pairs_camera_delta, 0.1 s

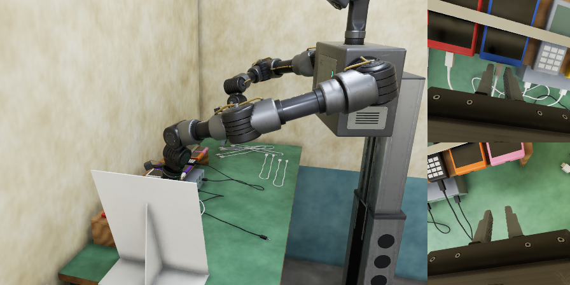R 48 -2 1718, -29 87 39, 28 -31 91, 24. L -182 218 1267, -29 87 40, 27 -32 91, 20. Base. Camera 732, 0 -94 -33

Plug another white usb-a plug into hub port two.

R: position x=+0 y=+0 z=+0 | L: position x=+1 y=-5 z=-2 rotation rx=+0.0 ry=+0.1 rz=-0.1 grip=+6 | base forward=+0 left=+0 turn_left=+0.0
